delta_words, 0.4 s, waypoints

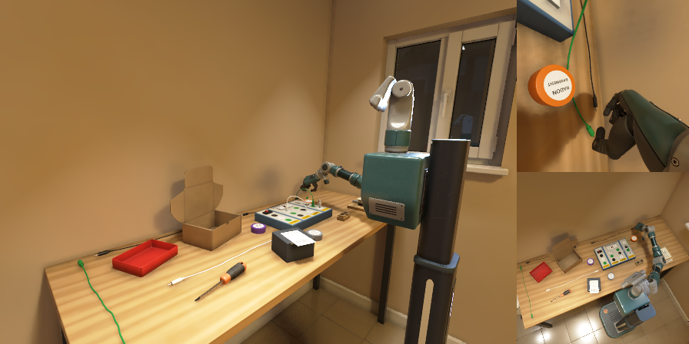R 341 391 1631, 6 86 51, -100 1 10, 13, tips 18 27 106, 17 67 108, 6 43 74, -10 40 66, -22 40 59. Base. Camera 453, 0 16 99, 100 -2 0

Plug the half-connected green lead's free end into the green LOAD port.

R right 5 down 21 away 45 tipaway 1 cw 9 open 1t500500500i500500500m500500501r500500500l500500498 B500500499
